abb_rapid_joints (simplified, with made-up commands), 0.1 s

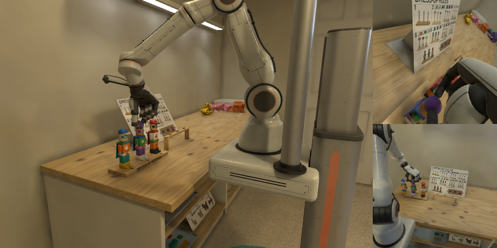R joints -19 15 111 -58 72 94, 572 52 171, -2 7 -100, 28 -96 -8, 17, tips 24 39 155, 25 92 156, 9 64 89, -15 61 79, -31 59 72. Torso joints 491. Base. Camera -113 870 415, 47 -86 -21, -88 -48 0
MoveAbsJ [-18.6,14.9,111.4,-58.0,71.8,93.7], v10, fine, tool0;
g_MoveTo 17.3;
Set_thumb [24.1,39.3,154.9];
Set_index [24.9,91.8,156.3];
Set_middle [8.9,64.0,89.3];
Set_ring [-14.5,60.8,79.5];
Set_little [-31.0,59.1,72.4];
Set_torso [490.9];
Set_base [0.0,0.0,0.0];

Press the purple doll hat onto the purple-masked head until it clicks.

MoveAbsJ [-18.6,15.2,111.6,-58.0,71.3,94.2], v20, fine, tool0;
g_MoveTo 2.3;
Set_thumb [25.1,47.3,152.0];
Set_index [24.9,85.8,154.3];
Set_middle [8.9,64.0,89.2];
Set_ring [-14.9,61.3,78.7];
Set_little [-30.2,59.0,72.6];
